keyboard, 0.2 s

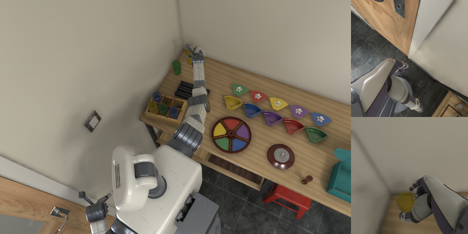R -37 1325 1143, -53 71 47, 67 0 75, 44, tips 15 6 124, 15 88 126, 7 43 74, -10 41 66, -22 39 60. L -484 1334 241, 28 70 66, 66 -64 40, 96, tips 15 12 123, 21 -106 124, 4 -106 125, -13 -107 122, -28 -104 102. Base. Camera 1430, -9 89 45, 99 10 0

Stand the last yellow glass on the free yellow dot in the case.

R> a4 f5 w3 x1
